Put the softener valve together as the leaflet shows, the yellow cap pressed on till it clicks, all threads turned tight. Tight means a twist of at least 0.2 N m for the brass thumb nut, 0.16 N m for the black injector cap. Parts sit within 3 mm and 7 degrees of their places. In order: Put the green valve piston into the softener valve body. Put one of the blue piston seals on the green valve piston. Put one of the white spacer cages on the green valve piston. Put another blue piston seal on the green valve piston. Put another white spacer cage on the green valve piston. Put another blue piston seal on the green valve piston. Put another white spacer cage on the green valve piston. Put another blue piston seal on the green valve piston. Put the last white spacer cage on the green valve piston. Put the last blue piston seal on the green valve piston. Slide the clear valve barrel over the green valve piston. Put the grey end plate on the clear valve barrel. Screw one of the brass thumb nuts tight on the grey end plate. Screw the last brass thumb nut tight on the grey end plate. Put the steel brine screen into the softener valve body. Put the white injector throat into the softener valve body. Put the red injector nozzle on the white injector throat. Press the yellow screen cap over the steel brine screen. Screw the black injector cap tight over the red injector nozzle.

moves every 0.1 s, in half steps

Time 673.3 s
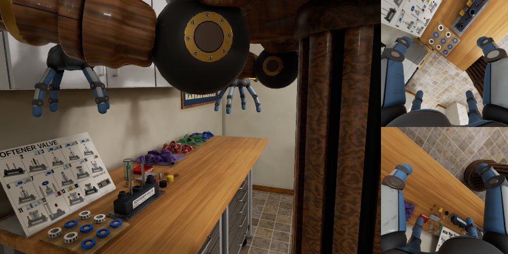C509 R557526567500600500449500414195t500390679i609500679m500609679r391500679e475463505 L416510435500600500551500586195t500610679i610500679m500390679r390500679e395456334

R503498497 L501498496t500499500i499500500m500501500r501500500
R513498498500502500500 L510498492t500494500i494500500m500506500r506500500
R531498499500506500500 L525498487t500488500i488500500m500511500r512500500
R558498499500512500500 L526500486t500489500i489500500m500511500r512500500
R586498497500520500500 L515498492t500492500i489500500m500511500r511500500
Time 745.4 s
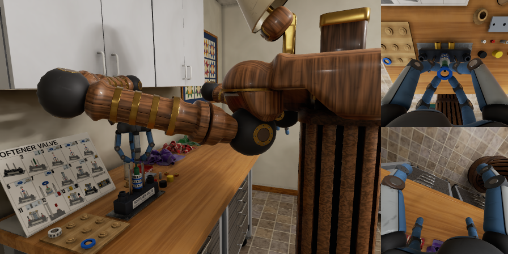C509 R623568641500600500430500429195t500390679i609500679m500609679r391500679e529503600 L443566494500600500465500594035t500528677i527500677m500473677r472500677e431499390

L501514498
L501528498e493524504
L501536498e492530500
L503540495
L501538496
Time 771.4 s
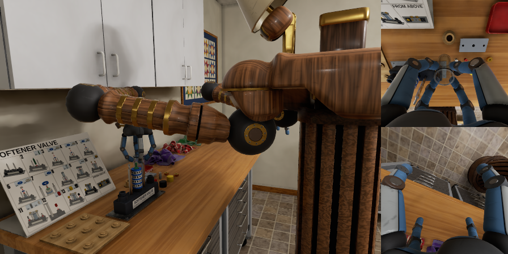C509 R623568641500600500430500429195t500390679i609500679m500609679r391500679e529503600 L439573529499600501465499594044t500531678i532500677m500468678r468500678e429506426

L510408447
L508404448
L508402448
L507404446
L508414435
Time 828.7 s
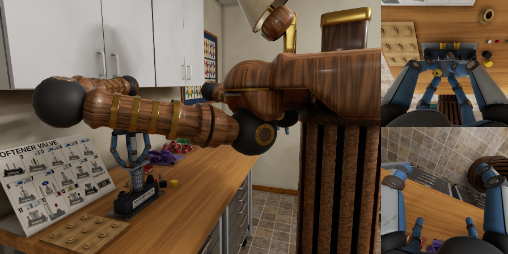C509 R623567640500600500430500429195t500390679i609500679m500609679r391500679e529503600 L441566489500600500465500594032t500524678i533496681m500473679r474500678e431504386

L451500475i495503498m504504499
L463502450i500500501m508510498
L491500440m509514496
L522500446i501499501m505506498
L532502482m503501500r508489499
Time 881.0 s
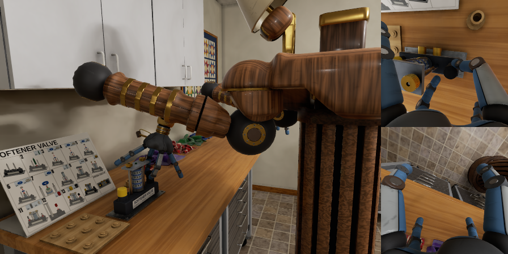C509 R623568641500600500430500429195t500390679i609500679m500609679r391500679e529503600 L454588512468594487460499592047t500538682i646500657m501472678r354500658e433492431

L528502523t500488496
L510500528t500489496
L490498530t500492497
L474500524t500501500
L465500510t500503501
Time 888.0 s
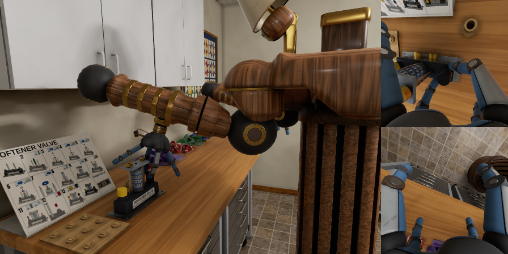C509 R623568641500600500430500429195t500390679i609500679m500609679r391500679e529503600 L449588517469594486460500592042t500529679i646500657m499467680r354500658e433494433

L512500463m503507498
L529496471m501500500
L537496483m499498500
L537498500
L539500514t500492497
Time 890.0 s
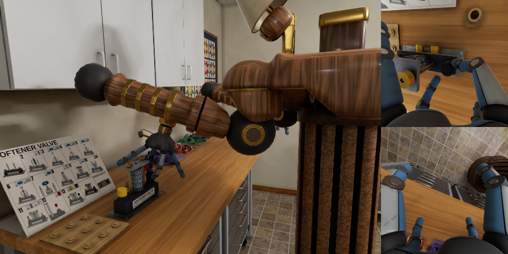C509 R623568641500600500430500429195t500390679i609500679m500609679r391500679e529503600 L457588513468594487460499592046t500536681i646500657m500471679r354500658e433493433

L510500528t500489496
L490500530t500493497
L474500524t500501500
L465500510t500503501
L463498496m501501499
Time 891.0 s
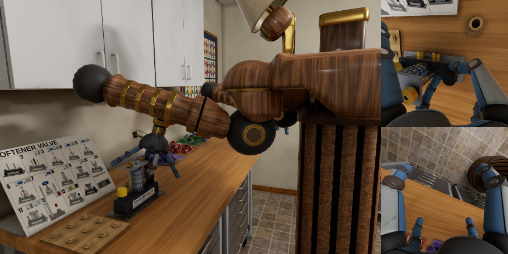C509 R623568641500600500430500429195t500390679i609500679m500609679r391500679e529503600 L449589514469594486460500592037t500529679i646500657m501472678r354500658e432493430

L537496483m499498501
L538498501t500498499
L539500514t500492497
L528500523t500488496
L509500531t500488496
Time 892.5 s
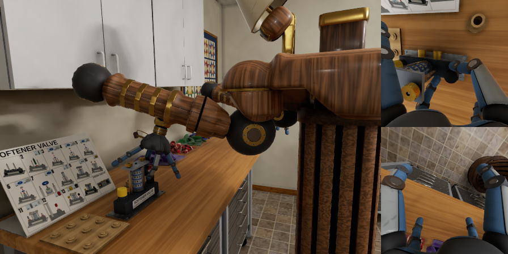C509 R623568641500600500430500429195t500390679i609500679m500609679r391500679e529503600 L451589512469594487460500592037t500529679i646500657m501473678r354500658e433492430

L537498500t500498499m499498501
L539500514t500492497
L530500525t500488495
L513498530t500487495
L501498518t500494498
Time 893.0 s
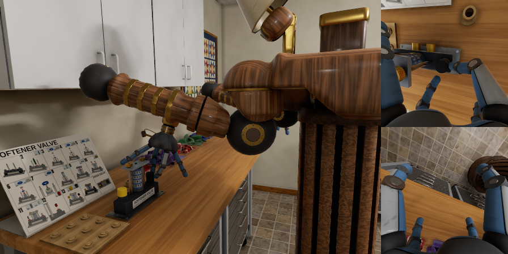C509 R624568641500600500430500429195t500390679i609500679m500609679r391500679e529503600 L458588517468594487460500592036t500527678i646500657m500471679r354500658e434493437

L499500504t500501501
Lt500503502
Lt500503501
hold
L497498497500496500500
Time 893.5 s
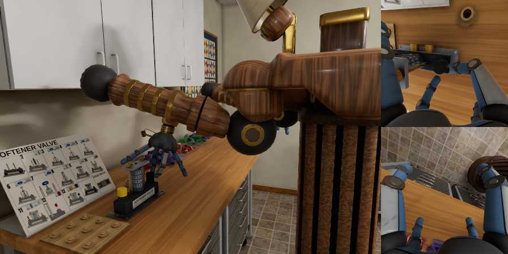C509 R623568641500600500430500429195t500390679i609500679m500609679r391500679e529503600 L458588517469594487460500592038t500529679i646500657m500471679r354500658e434493438

L492498494500490500500
L485500490500484500500
L482500489500482500500
L485500490500484500500
L490498493500488500500t500497500m500503500
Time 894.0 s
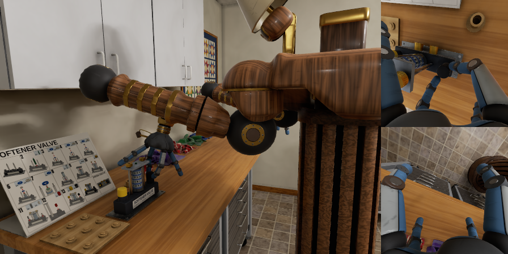C509 R623568641500600500430500429195t500390679i609500679m500609679r391500679e529503600 L455589516471594483449500586038t500529679i646500657m500471679r354500658e434493437

L494498495t500495500m500505500
Lt500495500m500506500
L501500498500502500500t500500499m500506500
Lt500496498i499500501m500506497
Lt500487494i494500505m500518490r505500504
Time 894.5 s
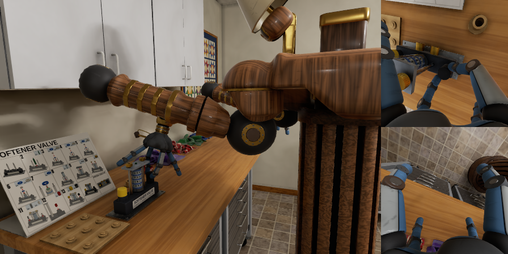C509 R623568641500600500430500429195t500390679i609500679m500609679r391500679e529503600 L454588516471594481447500585031t500526679i646500657m500476680r354500658e434493437

Lt500479489i493500506m500528482r507500506
Lt500478487i492500506m500530480r508500506
L503498497500506500500t500478488i492500506m499531481r508500506
L503498497500516500500i492500506r508500506
L503498495502524501500i492500505r508500505
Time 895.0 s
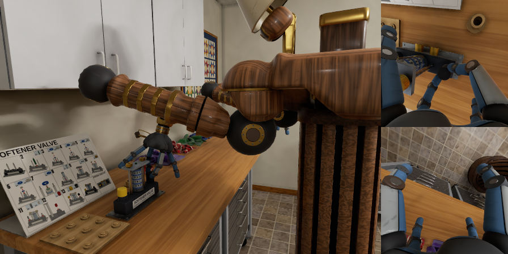C509 R623568641500600500430500429195t500390679i609500679m500609679r391500679e529503600 L454589516470594483452500587027t500524678i634500667m500477678r365500666e434493436

L503498495502530499500i492500505r508500505
L503498495500534500500i492500505m501530481r508500505
L503498497500536500500t500478487i492500505m504529481r508500505
L505498496500536500500i491500505r509500505
L505498496502534499500
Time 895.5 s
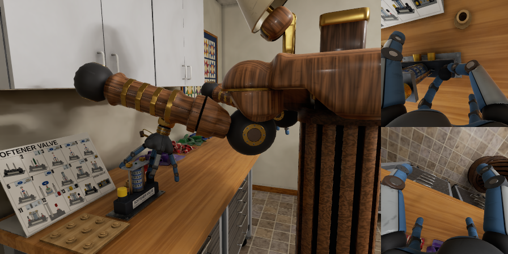C509 R623568641500600500430500429195t500390679i609500679m500609679r391500679e529503600 L453589515466594492477500597026t500524679i623500674m496478678r377500674e433492431

L505498496502528499500i495500502m507528482r505500502
L506498498500520500500
L504498499500512500500i497500501m508528483r503500501
hold
hold
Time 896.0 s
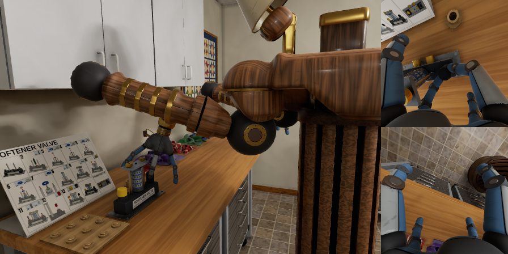C509 R623568641500600500430500429195t500390679i609500679m500609679r391500679e529503600 L453589515465594498495500600026t500524679i616500677m496478677r384500677e432492428

L504498499
L501498498500500500500
Lt499478487m509528483
hold
Lt499478487m510528483
L501498498500500500500t499478487
Lt499478487m511527483
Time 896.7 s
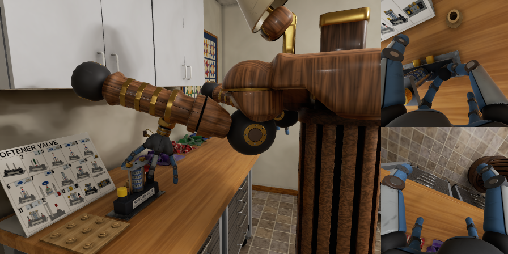C509 R623568641500600500430500429195t500390679i609500679m500609679r391500679e529503600 L453589515465594498494500600026t500524679i616500677m496478677r384500677e433492428

Lt499477486
Lt498478486
Lt498479488m508527484
Lt499489495m504513494
Lt500501500m500501500
Lt500501500m500499500
Lt500501500m501499500
Lt500501499m501498499
L499500496t500503499m501498499
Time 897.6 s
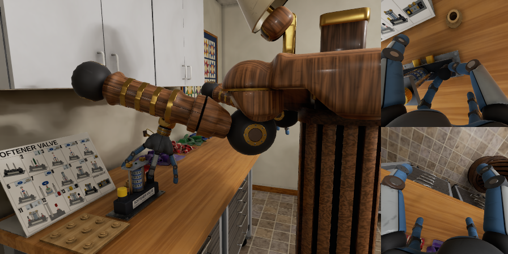C509 R623568641500600500430500429195t500390679i609500679m500609679r391500679e529503600 L453589515465594498494500600031t500527679i616500677m496476678r384500677e433492428

Lm501498499
Lt500501500
Li514500493m502498501r486500493
Li521500489m502497501r479500489
Lt500501500i522500486m502497501r478500486
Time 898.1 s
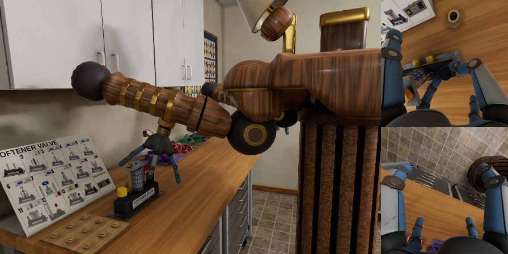C509 R623568641500600500430500429195t500390679i609500679m500609679r391500679e529503600 L453589515465594498494500600037t500529678i633500668m498472678r367500668e433492428

hold
Li509500492m501499501r491500492
L501498498502496499500
L504498499502490499500
L504498499500482500500i507500494r493500494
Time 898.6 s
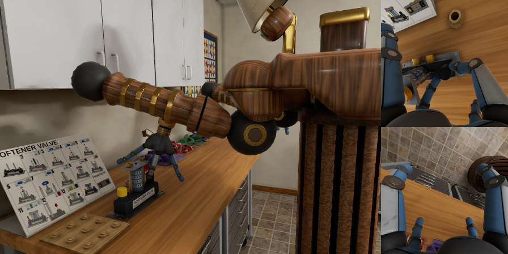C509 R623568641500600500430500429195t500390679i609500679m500609679r391500679e529503600 L454589515466594497491500600039t500530678i640500663m500471679r360500663e433492428

L502498499500474500500
L500498500500468500500
L500498500500464500500i503500497r497500497
L502500499500466500500
L499500498500466500500i502500498r498500498
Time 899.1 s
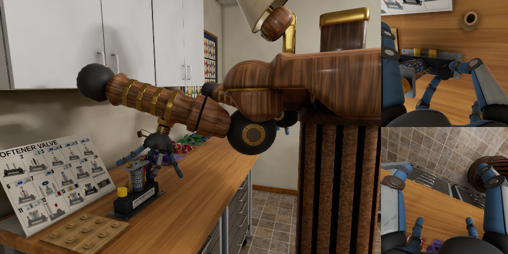C509 R623568641500600500430500429195t500390679i609500679m500609679r391500679e529503600 L454589515469594486459500591039t500530678i643500660m500471679r357500660e433493434

L501498498500470500500i504500497
L501498498500478500500i503500497m500501500r497500497
L501498498500488500500t500495501m500506500
L499498498500494500500t500490501
Lt500495500m500506499r497500497
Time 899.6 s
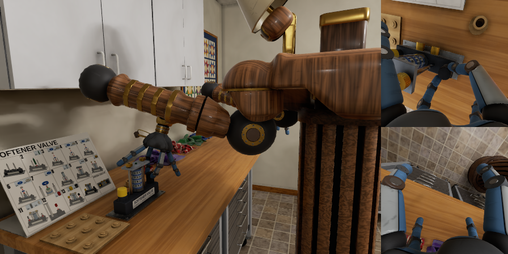C509 R623568641500600500430500429195t500390679i609500679m500609679r391500679e529503600 L454588516471594481445500584030t500525680i646500657m500475679r357500661e434493437

L501500498m500502499
Lt500491494i496500503m500514493r499500499
Lt500482490i493500506m500525486r502500502
Lt500478487i492500506m500531481r506500505
L503498497500504500500i492500506r508500506
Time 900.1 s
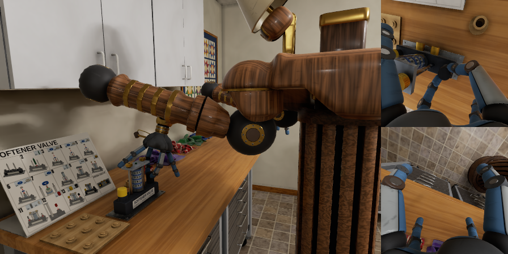C509 R623568641500600500430500429195t500390679i609500679m500609679r391500679e529503600 L453589516471594481446500584026t500523678i639500663m500477678r362500664e434493437

L503498495500512500500i492500506r508500506
L503498495502522499500i492500505r506500504
L503498495502530499500t500478487i492500505r506500504
L503498495500534500500i492500505m503529482r505500503
L505498496500536500500i492500505m506528482r505500503
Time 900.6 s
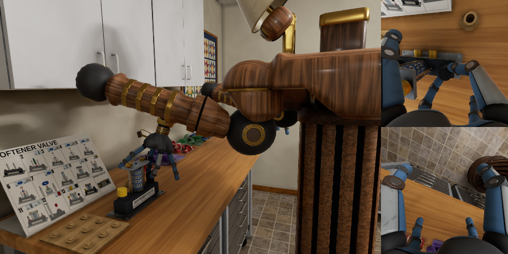C509 R623568641500600500430500429195t500390679i609500679m500609679r391500679e529503600 L453589515468594488467500594026t500524679i627500671m495478677r372500671e433493433

L505498496500536500500i492500504r504500503
L505498496502538499500i491500504m508528483r505500502
L507498496502534499500i493500504r502500501
L507498496502526499500
L508498498500516500500t499477487m511527483r503500501
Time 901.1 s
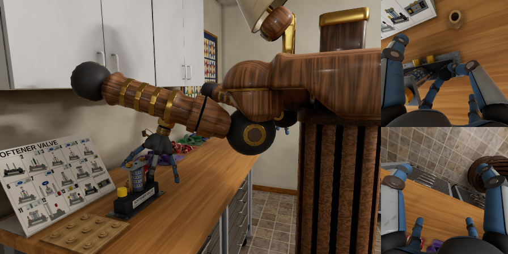C509 R623568641500600500430500429195t500390679i609500679m500609679r391500679e529503600 L453589515466594498493500600026t500524679i616500677m493479677r376500674e433492428

Lt499477487m513527484r503500501
L503498497500504500500t499477486r503500501
Lt499478487m510528483r504500502
hold
Lt499478487r504500502
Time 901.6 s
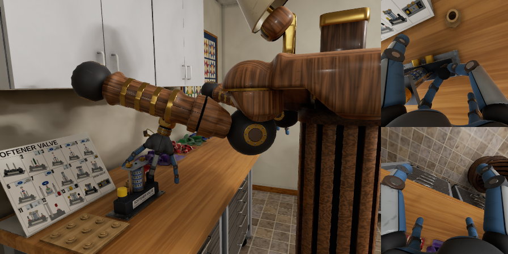C509 R623568641500600500430500429195t500390679i609500679m500609679r391500679e529503600 L454589515466594498495500600026t500524679i616500677m496478677r383500677e433492428

Lt499478487m510528483
L499498496t499478487
Lt499478487m511528483r501500500
Lt498477487
Lt498477487
Lt499477487m512528483
Lt499484491m507521489
Lt500495498m503506498
Lt500501500m500499500
Lt500501500
Lt500501499m501498499
Lt500501499m502498500
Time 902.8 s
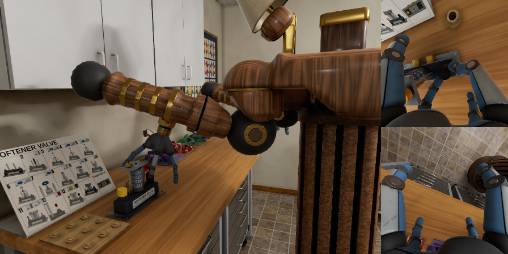C509 R623568641500600500430500429195t500390679i609500679m500609679r391500679e529503600 L454588515466594498495500600031t500527679i616500677m495476678r384500677e432492427

Lt500503499m502497500
Lm501497500
Li504500498r496500498
Li517500491m502498501r484500492
Li522500486m503498501r480500488
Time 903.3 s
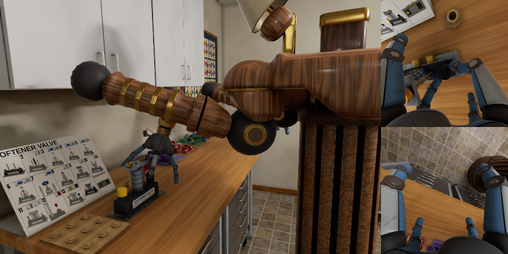C509 R623568641500600500430500429195t500390679i609500679m500609679r391500679e529503600 L454589515466594498495500600037t500529678i622500675m497473678r379500675e432492427

Li520500486r481500488
Li513500490r485500489
Li509500493m501499500r490500492
Lr494500495
Li503500497
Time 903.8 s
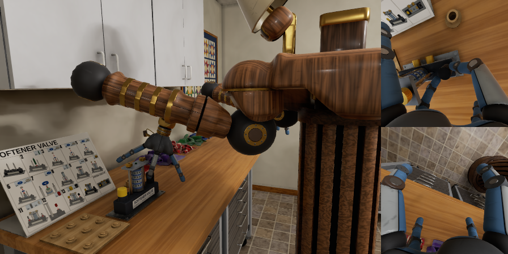C509 R623568641500600500430500429195t500390679i609500679m500609679r391500679e529503600 L454589515466594498495500600039t500529678i644500659m500471678r356500659e432492427

hold
Lr499500499
L501500498
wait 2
L501498498t500501500m500498500
Lt500503500m500496500
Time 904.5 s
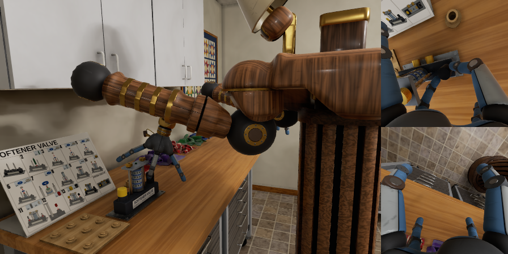C509 R623568641500600500430500429195t500390679i609500679m500609679r391500679e529503600 L454589515466594498495500600040t500530678i645500657m500470678r354500657e432492428

L501496498502502499500
L507480496501502496500
L514462498501500489500
L528442511501500483500
L540432524500500479500
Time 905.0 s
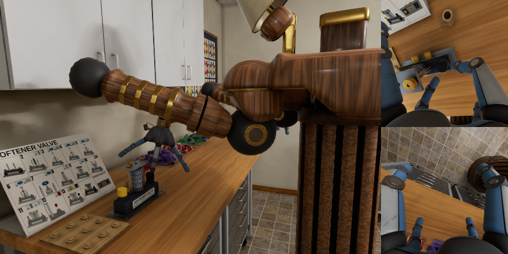C509 R623568641500600500430500429195t500390679i609500679m500609679r391500679e529503600 L458579517475597499496500600046t500532678i645500657m500467678r354500657e433490425

L551438539500500477500
L557448554502500477500
L559454560502500477500
L556458557502500477500
L546466543501500481500
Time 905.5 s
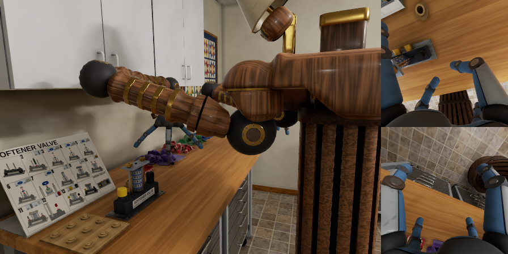C509 R623568641500600500430500429195t500390679i609500679m500609679r391500679e529503600 L473567531494600500496500600046t500532678i646500657m500467678r354500657e435490436

L531474528500500487500
L518486511502500493500
hold
hold
hold
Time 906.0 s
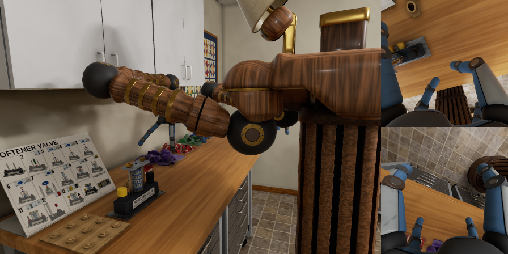C509 R623568641500600500430500429195t500390679i609500679m500609679r391500679e529503600 L477564535500600500496500600046t500532678i646500657m500467678r354500657e435491439

hold
hold
hold
hold
hold
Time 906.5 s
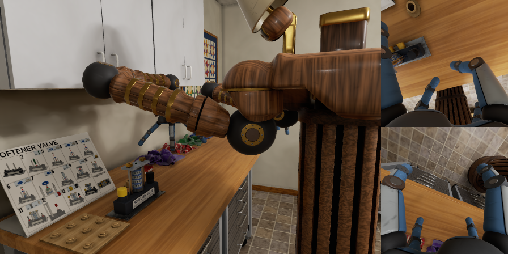C509 R623568641500600500430500429195t500390679i609500679m500609679r391500679e529503600 L477564535500600500496500600046t500532678i646500657m500467678r354500657e435491439

hold
hold
hold
hold
hold
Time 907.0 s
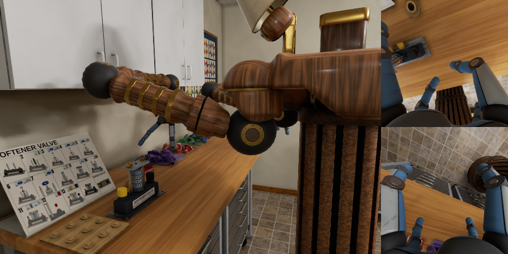C509 R623568641500600500430500429195t500390679i609500679m500609679r391500679e529503600 L477564535500600500496500600046t500532678i646500657m500467678r354500657e435491439

done
